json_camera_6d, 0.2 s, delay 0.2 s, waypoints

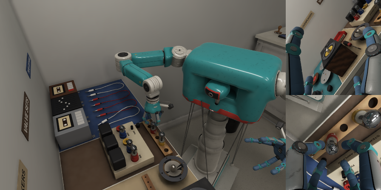R 52 130 965, 4 82 57, -88 30 -37, 45, tips 0 -30 123, 29 0 123, 0 29 123, -29 0 123. L 415 212 669, -99 17 -3, -11 -49 87, 126, tips 0 73 123, 73 0 123, 0 -73 123, -73 0 123. Base. Camera 783, -5 -81 -59
{"right": {"position": [0.052, 0.130, 0.965], "rotation": [0.471, 0.485, -0.737, -0.881, 0.297, -0.369], "gripper": 0.045, "thumb": [0.000, -0.030, 0.123], "index": [0.029, 0.000, 0.123], "middle": [0.000, 0.029, 0.123], "ring": [-0.029, 0.000, 0.123]}, "left": {"position": [0.415, 0.212, 0.669], "rotation": [-0.130, -0.856, -0.500, -0.108, -0.489, 0.866], "gripper": 0.126, "thumb": [0.000, 0.073, 0.123], "index": [0.073, 0.000, 0.123], "middle": [0.000, -0.073, 0.123], "ring": [-0.073, 0.000, 0.123]}, "base": [0.000, 0.000, 0.000]}

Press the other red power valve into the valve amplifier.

{"right": {"position": [0.053, 0.151, 0.981], "rotation": [0.471, 0.501, -0.726, -0.881, 0.317, -0.353], "gripper": 0.031, "thumb": [0.000, -0.023, 0.123], "index": [0.021, 0.000, 0.123], "middle": [0.000, 0.021, 0.123], "ring": [-0.020, 0.000, 0.123]}, "left": {"position": [0.415, 0.212, 0.669], "rotation": [-0.130, -0.857, -0.499, -0.107, -0.488, 0.866], "gripper": 0.126, "thumb": [0.000, 0.073, 0.123], "index": [0.073, 0.000, 0.123], "middle": [0.000, -0.073, 0.123], "ring": [-0.073, 0.000, 0.123]}, "base": [-0.001, 0.000, 0.000]}
